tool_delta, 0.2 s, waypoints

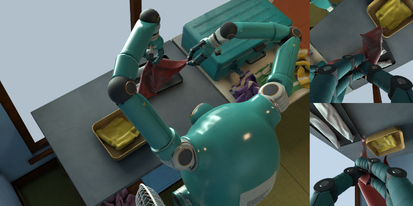R 180 1364 1060, -65 76 -11, 15 -1 -99, 0, tips 0 -2 145, 12 0 145, -12 4 148. L 20 1231 962, 7 100 0, -100 7 7, 0, tips 0 5 145, 12 -2 148, -12 -2 146. Base. Camera 2466, 2 85 52, 100 -2 0

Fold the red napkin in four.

R501502494498504498500t500525484i500484491m500477487 L503498502501500505500t500476485i500523487m500519490 B500500500
